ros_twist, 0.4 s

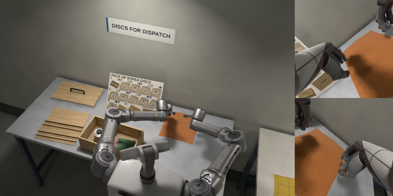R 804 -113 86, 0 0 -100, 100 7 0, 35, tips 14 25 134, 25 76 136, 6 77 136, -12 77 131. L 803 87 85, -1 0 -100, -100 6 1, 34, tips 14 -26 134, 25 -76 135, 7 -76 135, -11 -77 131. Base. Camera -551 -181 1539, 70 22 -68, 32 -95 2

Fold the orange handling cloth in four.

right_twist: {linear: {x: 0.006, y: -0.005, z: -0.112}, angular: {x: 0.00, y: 0.00, z: 0.00}}
right_gripper: {position: 0.035}
right_thumb: {thumb_x: 0.000, thumb_y: 0.000, thumb_z: 0.000}
right_index: {index_x: 0.000, index_y: 0.000, index_z: 0.000}
right_middle: {middle_x: 0.000, middle_y: 0.000, middle_z: 0.000}
right_ring: {ring_x: 0.000, ring_y: 0.000, ring_z: 0.000}
left_twist: {linear: {x: 0.004, y: 0.002, z: -0.110}, angular: {x: 0.00, y: 0.00, z: 0.00}}
left_gripper: {position: 0.034}
left_thumb: {thumb_x: 0.000, thumb_y: 0.000, thumb_z: 0.000}
left_index: {index_x: 0.000, index_y: 0.000, index_z: 0.000}
left_middle: {middle_x: 0.000, middle_y: 0.000, middle_z: 0.000}
left_ring: {ring_x: 0.000, ring_y: 0.000, ring_z: 0.000}
cmd_vel: {linear: {x: 0.000, y: 0.000}, angular: {z: 0.000}}
